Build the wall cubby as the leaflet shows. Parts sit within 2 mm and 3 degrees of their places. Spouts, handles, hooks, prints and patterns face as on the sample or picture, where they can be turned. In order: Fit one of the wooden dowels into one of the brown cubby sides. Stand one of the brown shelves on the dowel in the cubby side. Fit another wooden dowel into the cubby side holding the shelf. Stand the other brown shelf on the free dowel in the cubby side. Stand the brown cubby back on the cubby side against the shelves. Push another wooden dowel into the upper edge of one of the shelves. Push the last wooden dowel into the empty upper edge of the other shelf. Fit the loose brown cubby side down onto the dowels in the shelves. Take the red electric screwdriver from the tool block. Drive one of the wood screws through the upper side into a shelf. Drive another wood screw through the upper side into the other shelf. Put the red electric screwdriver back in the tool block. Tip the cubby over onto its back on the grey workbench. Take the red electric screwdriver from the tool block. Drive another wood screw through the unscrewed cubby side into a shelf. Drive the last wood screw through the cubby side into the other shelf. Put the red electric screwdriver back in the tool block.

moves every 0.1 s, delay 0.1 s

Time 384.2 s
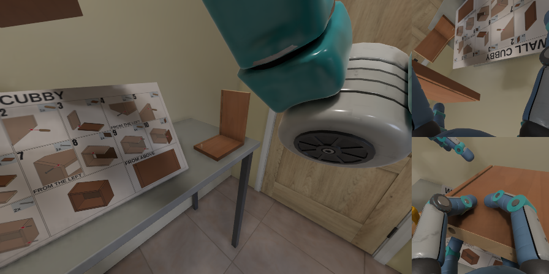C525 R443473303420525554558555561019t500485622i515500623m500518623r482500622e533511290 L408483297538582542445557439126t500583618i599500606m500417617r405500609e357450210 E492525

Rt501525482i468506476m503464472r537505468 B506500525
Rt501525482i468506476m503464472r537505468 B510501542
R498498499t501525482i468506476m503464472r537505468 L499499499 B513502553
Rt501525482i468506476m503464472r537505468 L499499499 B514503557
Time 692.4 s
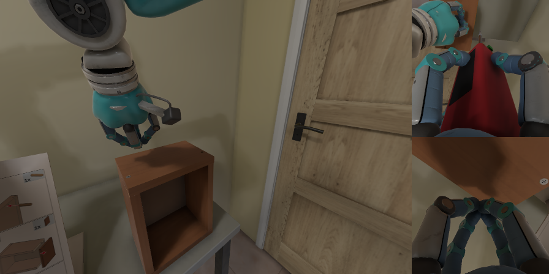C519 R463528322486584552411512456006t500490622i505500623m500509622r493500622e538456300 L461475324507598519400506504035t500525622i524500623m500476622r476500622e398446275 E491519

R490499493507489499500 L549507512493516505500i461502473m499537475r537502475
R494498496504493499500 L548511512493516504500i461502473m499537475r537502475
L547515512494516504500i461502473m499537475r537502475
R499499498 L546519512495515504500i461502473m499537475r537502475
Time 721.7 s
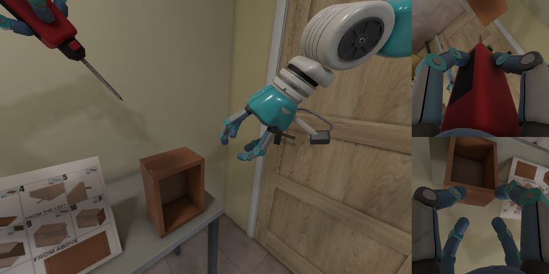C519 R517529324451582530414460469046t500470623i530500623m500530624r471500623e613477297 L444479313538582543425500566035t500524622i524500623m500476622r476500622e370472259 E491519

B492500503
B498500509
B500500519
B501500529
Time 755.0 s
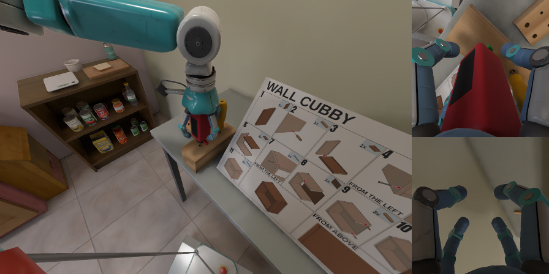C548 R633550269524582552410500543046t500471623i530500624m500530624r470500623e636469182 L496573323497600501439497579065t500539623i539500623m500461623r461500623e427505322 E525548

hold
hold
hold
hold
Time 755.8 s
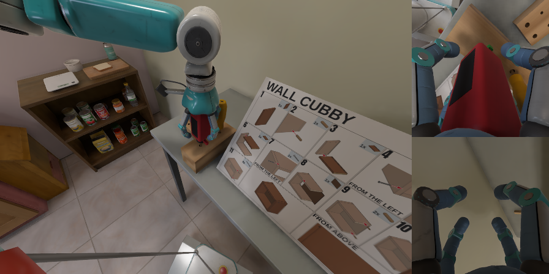C548 R633550269524582552410500543046t500471623i530500624m500530624r470500623e636469182 L496573323497600501439497579065t500539623i539500623m500461623r461500623e427505322 E525548

hold
hold
hold
hold
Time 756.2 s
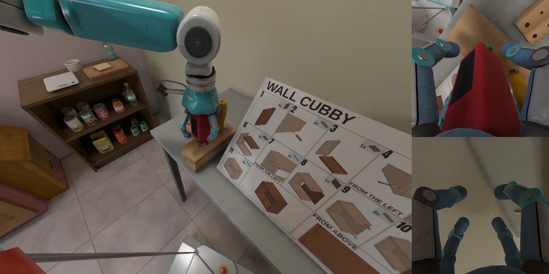C548 R633550269524582552410500543046t500471623i530500624m500530624r470500623e636469182 L496573323497600501439497579065t500539623i539500623m500461623r461500623e427505322 E525548

hold
hold
hold
hold
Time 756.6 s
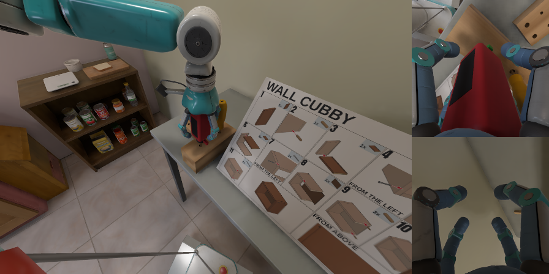C548 R633550269524582552410500543046t500471623i530500624m500530624r470500623e636469182 L496573323497600501439498579065t500539623i539500623m500461623r461500623e427505322 E525548

hold
hold
hold
hold
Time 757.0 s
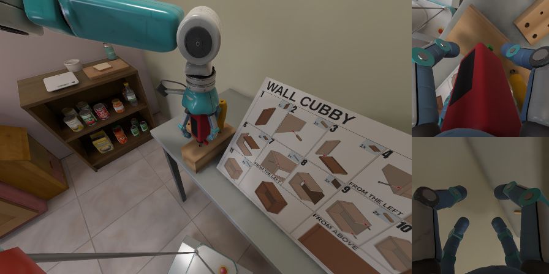C548 R633550269524582552410500543046t500471623i530500624m500530624r470500623e636469182 L496573323497600501439497579065t500539623i539500623m500461623r461500623e427505322 E525548

hold
hold
hold
hold
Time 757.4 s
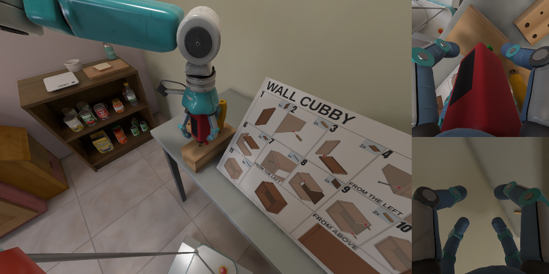C548 R633550269524582552410500543046t500471623i530500624m500530624r470500623e636469182 L496573323497600501439497579065t500539623i539500623m500461623r461500623e427505322 E525548

hold
hold
hold
hold
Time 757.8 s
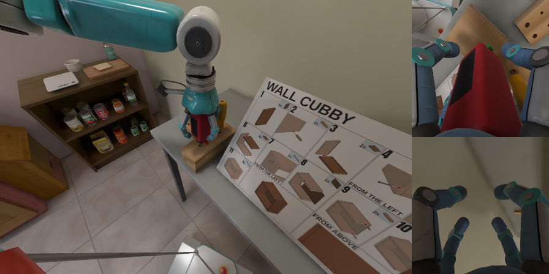C548 R633550269524582552410500543046t500471623i530500624m500530624r470500623e636469182 L496573323497600501439497579065t500539623i539500623m500461623r461500623e427505323 E525548

hold
hold
hold
hold
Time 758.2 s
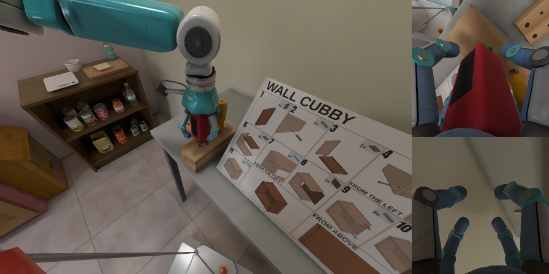C548 R633550269524582552410500543046t500471623i530500624m500530624r470500623e636469182 L496573323497600501439497579065t500539623i539500623m500461623r461500623e427505322 E525548

hold
hold
hold
hold
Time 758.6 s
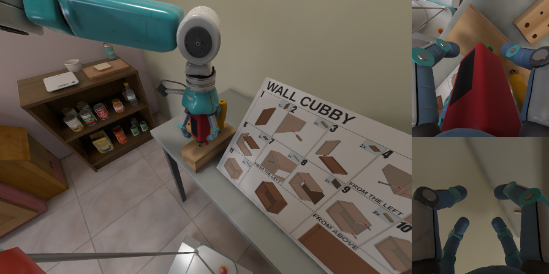C548 R633550269524582552410500543046t500471623i530500624m500530624r470500623e636469182 L496573323497600501439497579065t500539623i539500623m500461623r461500623e427505322 E525548

hold
hold
hold
hold
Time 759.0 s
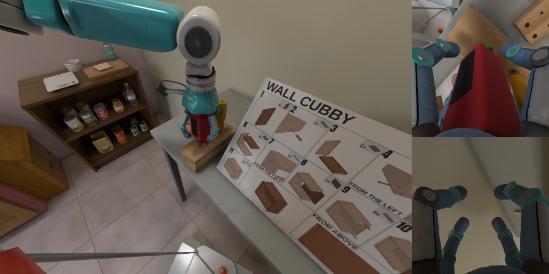C548 R633550269524582552410500543046t500471623i530500624m500530624r470500623e636469182 L496573323497600501439497579065t500539623i539500623m500461623r461500623e427505322 E525548

hold
hold
hold
hold
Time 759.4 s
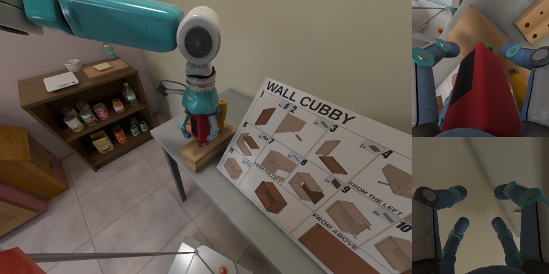C548 R633550269524582552410500543046t500471623i530500624m500530624r470500623e636469182 L496573323497600501439497579065t500539623i539500623m500461623r461500623e427505322 E525548

hold
hold
hold
hold
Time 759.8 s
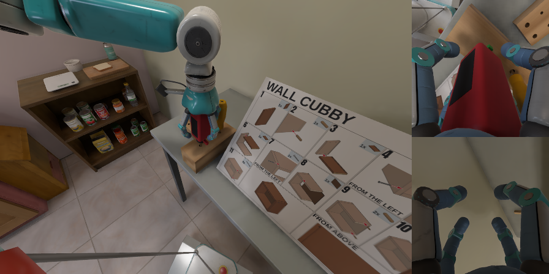C548 R633550269524582552410500543046t500471623i530500624m500530624r470500623e636469182 L496573323497600501439497579065t500539623i539500623m500461623r461500623e427505323 E525548

hold
R494490505 L500488499
R488480511 L500475499
R484471517 L500467501
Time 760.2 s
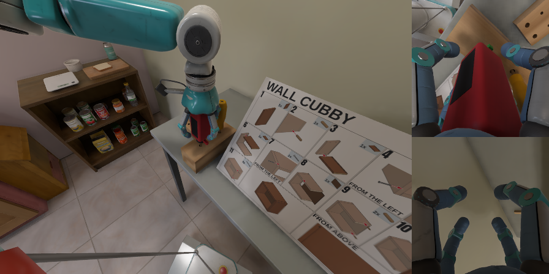C548 R631547271524582552410500543046t500471623i530500624m500530624r470500623e636468183 L496569323497600501439497579065t500539623i539500623m500461623r461500623e426503324 E525548

R480466520 L500466500
R478464522 L500465499
R479464522 L499466499
R479465521 L500465499
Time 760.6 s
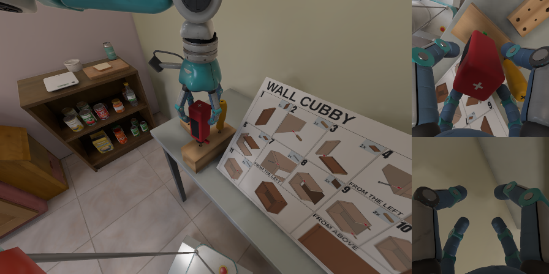C548 R623533279524582552410500543046t500471623i530500624m500530624r470500623e637466190 L496555323497600502439497579065t500539623i539500623m500461623r461500623e425496326 E525548

R480467520 L499466500
R484473516 L498468502501500498500
R488480511 L495472506503500496500
R494489505 L489487513506499492500
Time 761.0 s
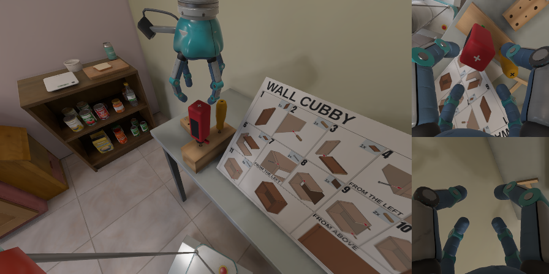C548 R615521287524582552409500542046t500471623i530500624m500530624r470500623e637464198 L496541324499600503439497579065t500539623i539500623m500461623r461500623e423489328 E525548

L485502519509499488500
L482510523511500486500
R499499499 L482510524511500486500
L482511523510499486500
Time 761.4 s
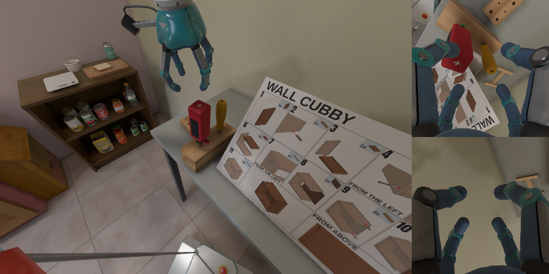C548 R615519288524582552409500542046t500471623i530500624m500530624r470500623e637464199 L490542333517597516438498578065t500539623i539500623m500461623r461500623e407490324 E525548

L482511523510499486500
L482510522511500486500
L483510521510500487500
L487508517508500490500
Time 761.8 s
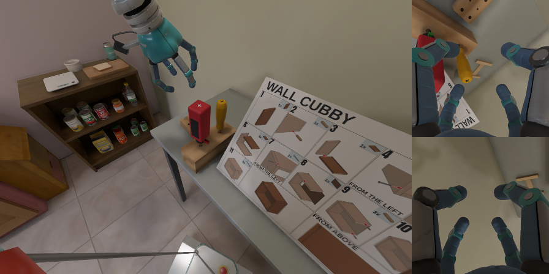C548 R614519288524582552409500542046t500471623i530500624m500530624r470500623e637464199 L483547343536588530437499577065t500539623i539500623m500461623r461500623e391492316 E525548

L491505512506499493500
L495502506503499496500
L498500501501500498500
hold
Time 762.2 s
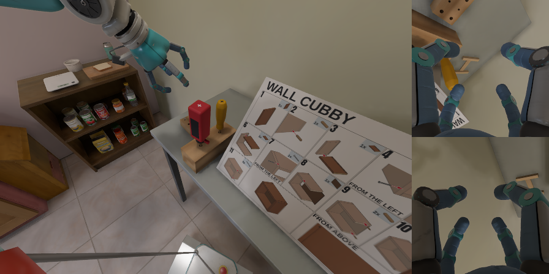C548 R614520288524582552409500542046t500471623i530500624m500530624r470500623e637464199 L480550348544582537436500577065t500539623i539500623m500461623r461500623e387492313 E525548

hold
hold
B500500505
B499500514
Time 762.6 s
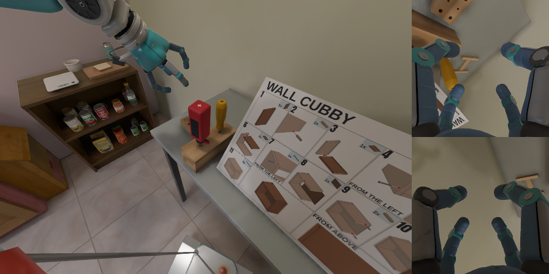C548 R614520288524582552409500543046t500471623i530500624m500530624r470500623e637464199 L480550348544582537436500577065t500539623i539500623m500461623r461500623e387492313 E525548

B498500525
R498498499 B497501535
L498498499 B497502543
B497503551
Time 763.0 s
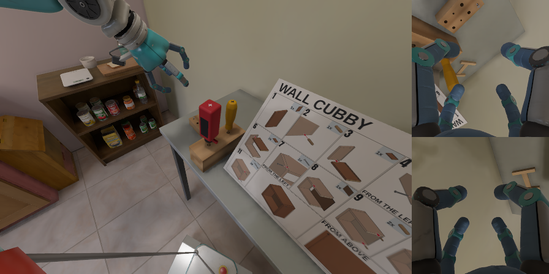C548 R614519289524582552409500542046t500471623i530500624m500530624r470500623e637464200 L480549348544582537436500577065t500539623i539500623m500461623r461500623e387492313 E525548

B496504560
R500499501 B495505568
L499499499 B495507574
R499498500 L499499499 B495509579
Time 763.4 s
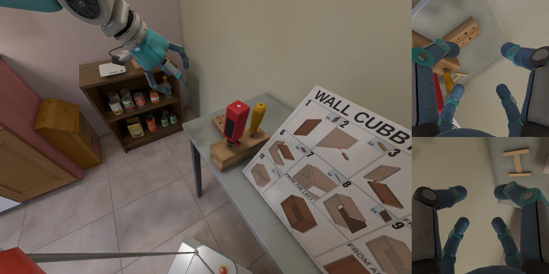C548 R614519289524582552409500542046t500471623i530500624m500530624r470500623e636464197 L479549348544582537436500577065t500539623i539500623m500461623r461500623e389492316 E525548

L499499500 B494511584
B495513589
R500499500 B496515591
B496517588
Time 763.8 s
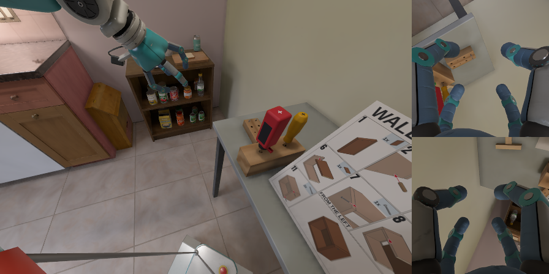C548 R614519289524582552409500542046t500471623i530500624m500530624r470500623e637464200 L479549348544582537436500577065t500539623i539500623m500461623r461500623e386492313 E525548

B495519583
R500499499 L500499500 B495521580
B495524575
B495526568
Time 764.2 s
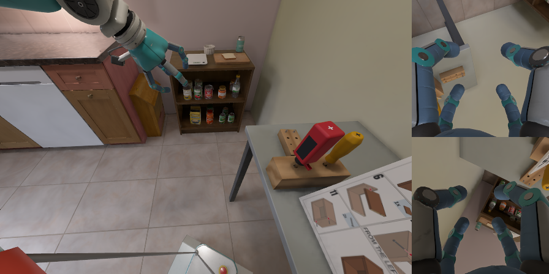C548 R614519289524582552409500543046t500471623i530500624m500530624r470500623e636464197 L479549348544582537436500577065t500539623i539500623m500461623r461500623e389492315 E525548

B495528561
B495530555
B496532544
R500499499 L501499500 B496534532
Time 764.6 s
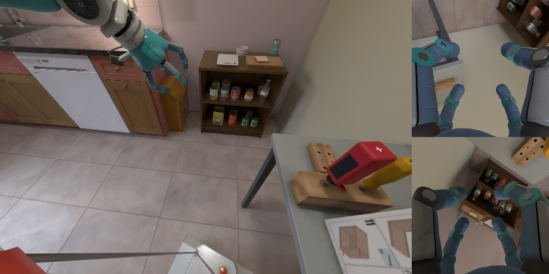C548 R614519289524582552410500543046t500471623i530500624m500530624r470500623e637464200 L479549348544582537436500577065t500539623i539500623m500461623r461500623e386492313 E525548

R500499500 B496535520
R501499498 B496536512
L500498498
hold
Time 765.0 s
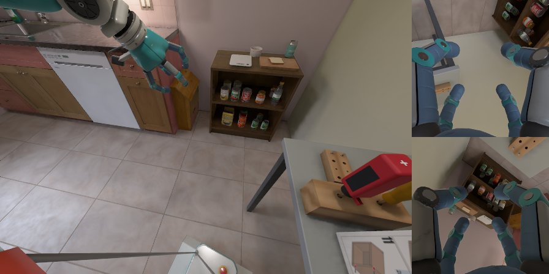C548 R614519289524582552409500543046t500471623i530500624m500530624r470500623e637464199 L479550348544582537436500577065t500539623i539500623m500461623r461500623e386492313 E525548

hold
hold
hold
hold
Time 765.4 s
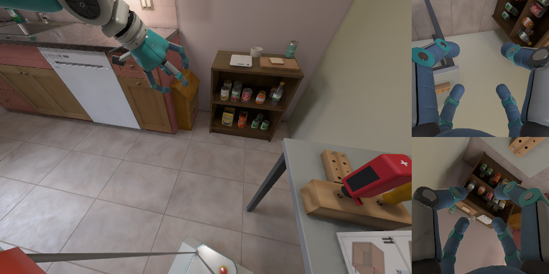C548 R614519289524582552409500543046t500471623i530500624m500530624r470500623e637464199 L480550348544582537436500577065t500539623i539500623m500461623r461500623e387492313 E525548

B500500500
E488501
E463502
R498499502500499500500 L496499498500499500500 E430504
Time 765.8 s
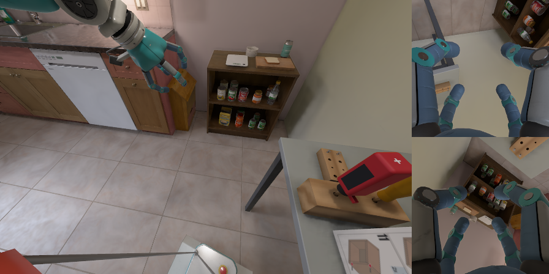C548 R611520294521582553407500538046t500471623i530500624m500530624r470500623e638464205 L474550347542582539432500574065t500539623i539500623m500461623r461500623e382492306 E522548

R495497499 E397505
R498497498 L498498498 E373506
R502499499500501500500 L502499502500501500500 E360507
E360507
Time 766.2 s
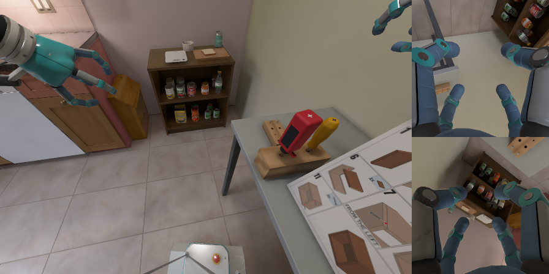C550 R560519345489582556402500482046t500471623i530500624m500530624r470500623e630464286 L415549315514582555403500525065t500539623i539500623m500461623r461500623e361492232 E489550

L500499500 E374506
R501498497 L501498498 E400505
E435503
hold
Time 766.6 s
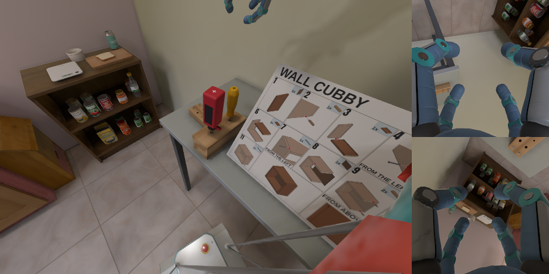C551 R512518360468582548416500445046t500471623i530500624m500530624r470500623e599463333 L390549277492582557401500486065t500539623i539500623m500461623r461500623e372491179 E467551

R501499500 L500499501
hold
hold
hold
